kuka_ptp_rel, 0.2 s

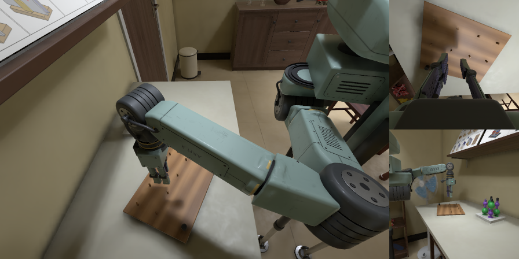R joints -96 102 75 109 74 99 154, 573 285 125, 1 0 -100, 17 -98 0, 27. Torso joints 600. Base. Camera 392 511 583, 22 -65 -72, -96 -28 -4

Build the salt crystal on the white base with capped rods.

PTP_REL {A1 -5.86, A2 -2.03, A3 0.62, A4 0.84, A5 2.00, A6 0.00, A7 5.49}
